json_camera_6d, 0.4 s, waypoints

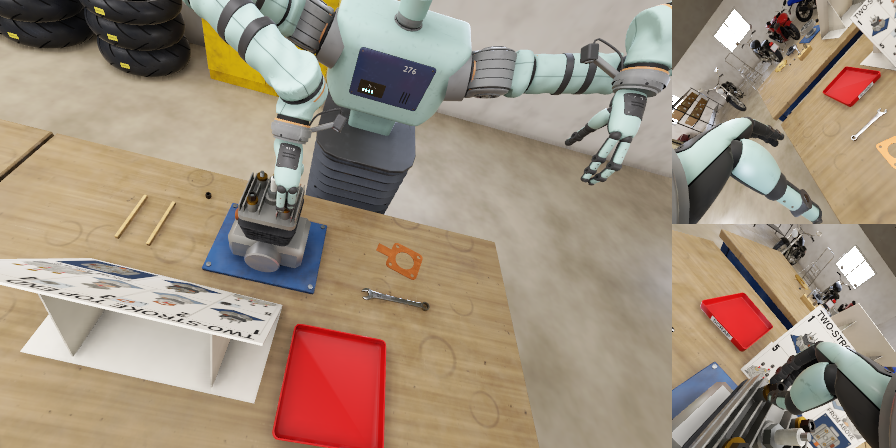R -91 -41 556, -21 55 80, -9 81 -58, 5, tips 12 29 104, 20 46 105, 5 48 106. L 434 -117 535, -20 57 80, 14 -79 60, 81, tips 13 10 103, 18 -89 104, 3 -90 105. Base. Camera 665, 20 -57 -79
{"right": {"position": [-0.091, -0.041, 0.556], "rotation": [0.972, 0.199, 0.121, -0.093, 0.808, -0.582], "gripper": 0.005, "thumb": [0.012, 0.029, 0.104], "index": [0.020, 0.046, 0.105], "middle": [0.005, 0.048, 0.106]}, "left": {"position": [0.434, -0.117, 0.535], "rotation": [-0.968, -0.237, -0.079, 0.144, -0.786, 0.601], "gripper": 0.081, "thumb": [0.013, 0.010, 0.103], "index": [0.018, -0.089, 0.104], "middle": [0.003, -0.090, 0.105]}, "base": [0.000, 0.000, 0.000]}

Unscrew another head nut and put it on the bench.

{"right": {"position": [-0.090, -0.040, 0.554], "rotation": [0.973, 0.042, 0.226, 0.091, 0.832, -0.547], "gripper": 0.000, "thumb": [0.013, 0.039, 0.101], "index": [0.019, 0.041, 0.103], "middle": [0.005, 0.042, 0.103]}, "left": {"position": [0.435, -0.117, 0.535], "rotation": [-0.968, -0.237, -0.079, 0.143, -0.786, 0.602], "gripper": 0.081, "thumb": [0.013, 0.010, 0.103], "index": [0.018, -0.089, 0.104], "middle": [0.003, -0.090, 0.105]}, "base": [0.000, 0.000, 0.000]}
